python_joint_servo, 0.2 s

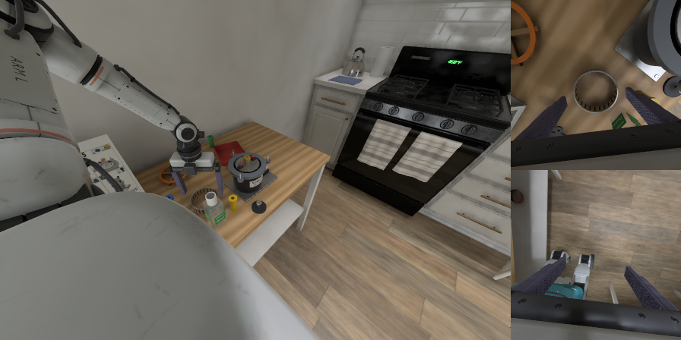R joints 139 52 -103 121 -51 97 -111, 312 -203 355, 0 0 -100, 0 -100 0, 128. L joints -12 123 -33 114 112 -37 52, 292 503 74, 0 0 -100, 71 -71 0, 128. Torso joints 368. Base. Head 45 42. Camera 129 59 563, 53 52 -67, 71 -71 0
right.servo_j([2.424, 0.904, -1.799, 2.120, -0.896, 1.692, -1.945])
right.gripper.move(0.128)
left.servo_j([-0.217, 2.151, -0.578, 1.998, 1.949, -0.653, 0.906])
left.gripper.move(0.128)
torso.move(0.368)
base.move(0.000, 0.000, 0.000)
head.move(0.783, 0.732)

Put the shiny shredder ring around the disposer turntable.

right.servo_j([2.423, 0.903, -1.799, 2.120, -0.896, 1.692, -1.945])
left.servo_j([-0.244, 2.136, -0.567, 1.990, 1.927, -0.640, 0.922])
